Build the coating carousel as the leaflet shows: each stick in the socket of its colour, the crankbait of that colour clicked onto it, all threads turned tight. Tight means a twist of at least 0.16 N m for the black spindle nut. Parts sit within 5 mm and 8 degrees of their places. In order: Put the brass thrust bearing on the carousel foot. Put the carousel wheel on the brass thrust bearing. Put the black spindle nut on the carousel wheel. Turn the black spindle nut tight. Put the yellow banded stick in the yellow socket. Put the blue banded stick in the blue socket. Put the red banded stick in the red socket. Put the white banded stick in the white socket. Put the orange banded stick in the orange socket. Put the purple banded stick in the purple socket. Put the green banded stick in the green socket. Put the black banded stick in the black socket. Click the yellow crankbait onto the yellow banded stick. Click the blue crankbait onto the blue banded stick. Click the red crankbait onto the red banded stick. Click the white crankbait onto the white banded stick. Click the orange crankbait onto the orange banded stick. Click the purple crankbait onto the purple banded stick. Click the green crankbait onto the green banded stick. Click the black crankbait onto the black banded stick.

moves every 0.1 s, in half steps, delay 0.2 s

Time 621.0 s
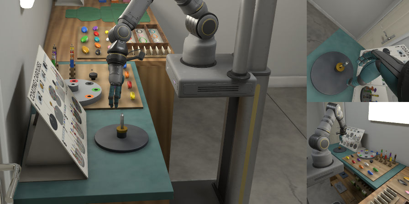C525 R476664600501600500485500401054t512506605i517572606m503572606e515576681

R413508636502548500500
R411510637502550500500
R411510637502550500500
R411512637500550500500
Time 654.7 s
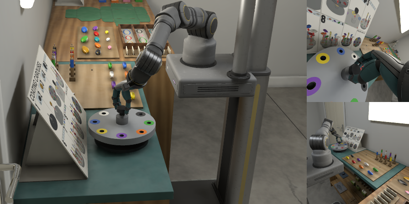C525 R482668592499600499434500575033t513516605i518562606m503561605e522605648

R499498504500382500500t500496500
R501498504502364500500
R504498503502358500500t500499500i499501500
R503500505502356500500e486420591
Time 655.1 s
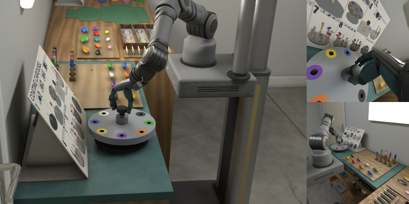C525 R481668591500600499406500534042t513512605i518567606m503566605e521591657

R503500505500356500500
R503500505500356500500
R503500505500358500500
R503502505500360498500e427508587
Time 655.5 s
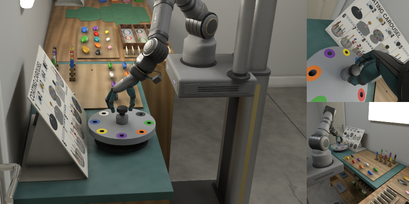C525 R481668592500600500408500460043t512512605i517567606m503567605e519580670

R502500502500364500500e388554600
R496498501498366500500
R492490498494366499500
R488484500494362499500
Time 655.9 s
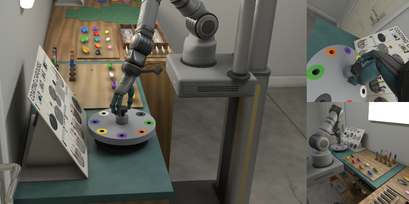C525 R483670592500600503451503413043t512512605i517567606m503567605e511580679

R487484502495360497500
R489490504495356495500
R495496505497356495500
R499500504497354495500
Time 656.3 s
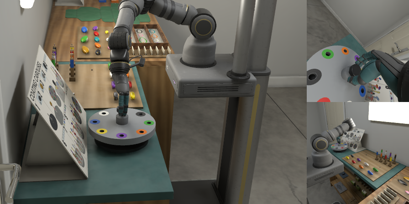C525 R482668592497600502529502404043t512512605i517567606m503567605e490609690

R503502505499376496500
R505504503499406496500
R505502503501442496500
hold
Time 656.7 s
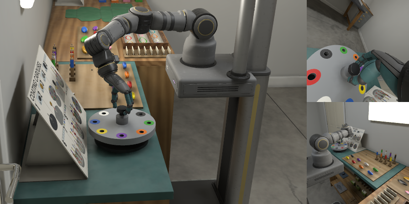C525 R481668592499600499583501444043t512512605i517567606m503567605e493620675

hold
Rt500502500i500498500m500499500
R502500502500498500500t500506500i500494500m500495500
hold
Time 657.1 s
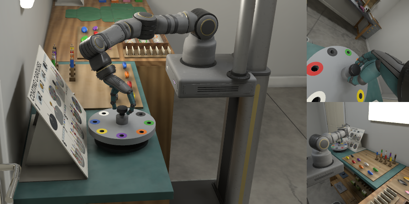C525 R482668592500600500589500455042t512512605i517567606m503567605e496622669

Rt500505500i500493499m500495500
R499498504t500501500i500493499m500495500
Rt500499500i500497500m500495500
Ri500499500m500495500
Rt500503500i500498500m500499500
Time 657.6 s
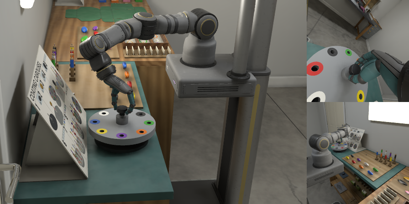C525 R482669592500600500590500455032t512516605i517560606m504560605e496622669

Rt501510499i500494499m500498499
Rt501516497i500490497m500496498
R500498502500502500500i500489497m500495498
R498498502500530500500t501515497i500487497m500493498
R498498502500570500500e459488592
R498498502500610500500t501515496
R498498502498634500500t501517496i499487497m500493498
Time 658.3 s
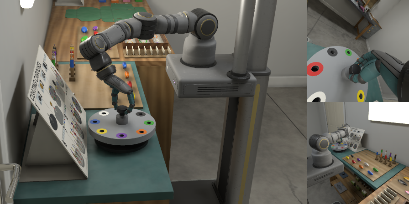C525 R482669592500600500588500453029t513518605i518559605m503559605e495621670

R500498502496646499500
R499498504496650499500
R501500504496646499500e560334516
R503504505496640497500e606318458
